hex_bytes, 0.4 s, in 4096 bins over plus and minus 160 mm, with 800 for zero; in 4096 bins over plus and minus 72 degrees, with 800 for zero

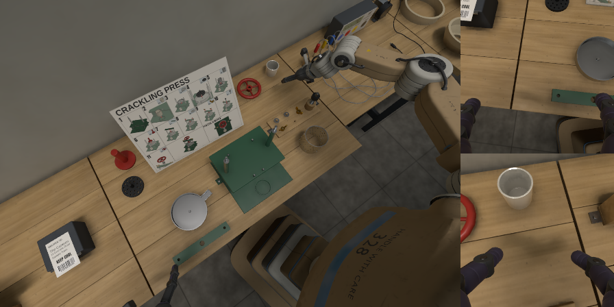R 286 769 624, -17 86 47, 94 0 35, 78, tips 0 -47 146, 0 47 147. L -194 652 -147, -34 87 37, 74 0 67, 126, tips 0 75 146, 0 -74 147. Base. Camera 855, 1 94 34, 100 -1 0

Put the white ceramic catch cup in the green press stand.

7F37F27DB7FF8047FF6068008008008008008007ED7E77F77FD8047FF0008008008008008008008D2764815
